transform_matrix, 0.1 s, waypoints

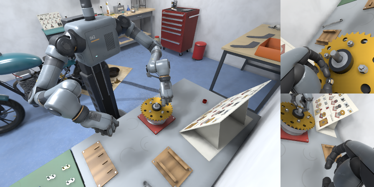R 521 -351 191, 0 0 -100, 77 64 0, 7, tips 17 30 108, 25 63 109, 6 44 74, -13 40 67. L 583 6 102, 0 -1 -100, -74 67 -1, 5, tips 17 -30 107, 25 -59 110, 6 -45 63, -14 -43 57. Base. Camera 851 -486 668, -51 56 -66, 77 63 -6
right matrix: -0.637 0.770 -0.003 0.521 0.770 0.637 -0.001 -0.351 0.001 -0.003 -1.000 0.191; gripper: 0.007; thumb: 0.017 0.030 0.108; index: 0.025 0.063 0.109; middle: 0.006 0.044 0.074; ring: -0.013 0.040 0.067
left matrix: -0.673 -0.740 -0.001 0.583 -0.740 0.673 -0.010 0.006 0.008 -0.006 -1.000 0.102; gripper: 0.005; thumb: 0.017 -0.030 0.107; index: 0.025 -0.059 0.110; middle: 0.006 -0.045 0.063; ring: -0.014 -0.043 0.057
base: 0.000 0.000 0.000

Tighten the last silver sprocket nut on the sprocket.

right matrix: -0.637 0.770 -0.003 0.521 0.770 0.637 -0.001 -0.352 0.001 -0.003 -1.000 0.190
left matrix: -0.667 -0.745 -0.004 0.583 -0.745 0.667 -0.008 0.006 0.008 -0.002 -1.000 0.102; gripper: 0.010; thumb: 0.017 -0.028 0.107; index: 0.026 -0.065 0.110; middle: 0.006 -0.045 0.069; ring: -0.014 -0.040 0.064
base: 0.000 0.000 -0.001
